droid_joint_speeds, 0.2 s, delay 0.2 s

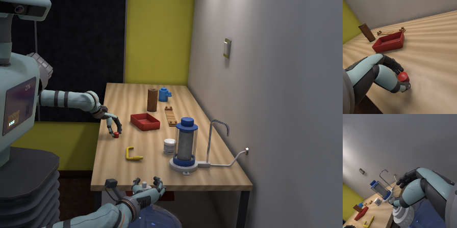R joints 21 19 -7 98 114 -58 36, 493 -66 140, -19 98 2, 98 19 0, 36, tips 13 15 104, 18 63 106, 3 64 105. L joints -37 43 32 119 49 -60 87, 271 573 20, 36 -17 -92, -42 -91 0, 32, tips 13 -18 104, 17 -61 105, 4 -63 105. Torso joints 216. Base. Camera 592 -989 640, -5 95 -31, 99 7 7

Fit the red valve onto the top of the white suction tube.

[0.00, 0.00, 0.00, 0.00, 0.00, 0.00, 0.00, 0.56, 0.000, 0.000, 0.000, 0.000, 0.000, 0.000, 0.000, 0.000, 0.000, 0.00, 0.00, 0.00, 0.00, 0.00, 0.00, 0.00, 0.71, 0.000, -0.025, 0.000, 0.000, 0.029, 0.000, 0.000, 0.024, 0.000, 0.000, 0.000, 0.000, 0.00]
